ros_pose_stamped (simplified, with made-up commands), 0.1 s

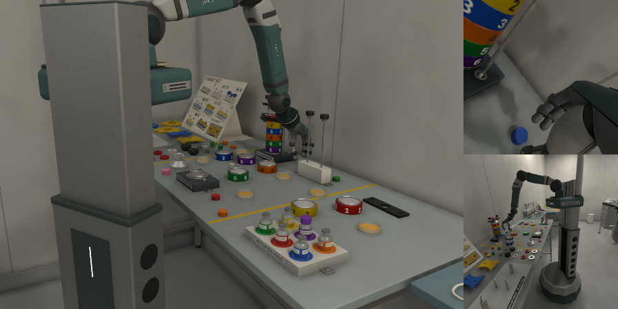R 583 -244 54, 0 -8 -100, 93 -36 3, 34, tips 15 23 125, 23 71 126, 6 72 125. Base. Camera -742 -731 444, 83 48 -27, 51 -86 1
pose: {position: {x: 0.5830, y: -0.2437, z: 0.0537}, orientation: {x: 0.824, y: 0.566, z: -0.020, w: 0.033}}
gripper: {position: 0.0336}
thumb: {thumb_x: 0.0153, thumb_y: 0.0229, thumb_z: 0.1247}
index: {index_x: 0.0234, index_y: 0.0712, index_z: 0.1256}
middle: {middle_x: 0.0063, middle_y: 0.0717, middle_z: 0.1251}
base: {forward: 0.0000, left: 0.0000, turn_left: 0.000}

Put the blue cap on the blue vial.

pose: {position: {x: 0.5924, y: -0.2448, z: 0.0295}, orientation: {x: 0.824, y: 0.566, z: -0.021, w: 0.032}}
gripper: {position: 0.0284}
thumb: {thumb_x: 0.0152, thumb_y: 0.0260, thumb_z: 0.1242}
index: {index_x: 0.0235, index_y: 0.0687, index_z: 0.1252}
middle: {middle_x: 0.0063, middle_y: 0.0693, middle_z: 0.1247}
